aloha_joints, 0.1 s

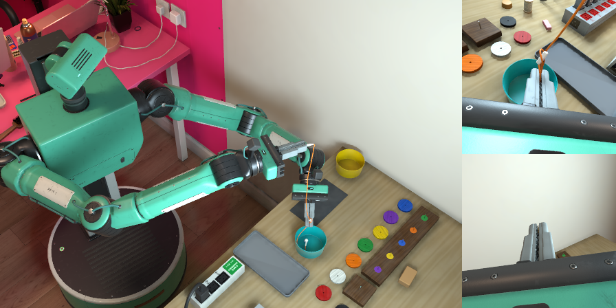R joints 97 -19 -59 48 -77 28 -26, 646 400 1242, 21 98 0, 98 -21 1, 2. L joints 19 53 2 95 -91 61 -37, 663 456 849, 70 -54 -46, -61 -79 0, 1. Torso joints 475. Camera 1368 -279 2396, -54 34 -77, 56 83 -2
[0.334, 0.918, 0.028, 1.654, -1.589, 1.058, -0.646, 0.01, 1.693, -0.331, -1.028, 0.833, -1.351, 0.494, -0.446, 0.02, 0.475]

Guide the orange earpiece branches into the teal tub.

[0.478, 0.934, -0.134, 1.585, -1.686, 1.144, -0.578, 0.00, 1.653, -0.303, -1.030, 0.849, -1.341, 0.517, -0.484, 0.00, 0.475]
